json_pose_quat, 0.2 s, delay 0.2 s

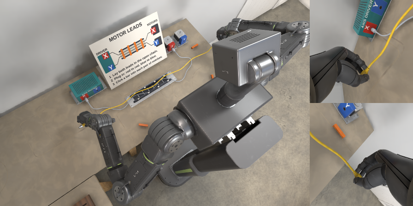R 389 -516 113, -25 -28 -93, 97 -3 -25, 8, tips 13 28 105, 20 48 105, 5 49 106, -8 34 48, -18 33 44. L 389 436 113, -1 49 -87, -100 0 1, 8, tips 13 -28 104, 20 -49 105, 5 -49 105, -8 -35 47, -18 -35 43. Base. Camera 11 350 1133, 25 -25 -94, -58 -81 6
{"right": {"position": [0.389, -0.516, 0.113], "rotation": [0.010, 0.692, 0.696, -0.190], "gripper": 0.008, "thumb": [0.013, 0.028, 0.105], "index": [0.020, 0.048, 0.105], "middle": [0.005, 0.049, 0.106], "ring": [-0.008, 0.034, 0.048], "little": [-0.018, 0.033, 0.044]}, "left": {"position": [0.389, 0.436, 0.113], "rotation": [0.174, -0.683, 0.686, 0.181], "gripper": 0.008, "thumb": [0.013, -0.028, 0.104], "index": [0.020, -0.049, 0.105], "middle": [0.005, -0.049, 0.105], "ring": [-0.008, -0.035, 0.047], "little": [-0.018, -0.035, 0.043]}, "base": [0.000, 0.000, 0.000]}

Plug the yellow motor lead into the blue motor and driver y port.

{"right": {"position": [0.401, -0.550, 0.061], "rotation": [-0.002, 0.693, 0.700, -0.172], "gripper": 0.000, "thumb": [0.013, 0.040, 0.101], "index": [0.019, 0.043, 0.103], "middle": [0.005, 0.041, 0.102], "ring": [-0.008, 0.035, 0.047], "little": [-0.018, 0.034, 0.043]}, "left": {"position": [0.404, 0.401, 0.063], "rotation": [0.133, -0.689, 0.699, 0.136], "gripper": 0.000, "thumb": [0.014, -0.039, 0.101], "index": [0.019, -0.043, 0.103], "middle": [0.005, -0.043, 0.103], "ring": [-0.008, -0.035, 0.048], "little": [-0.018, -0.034, 0.043]}}
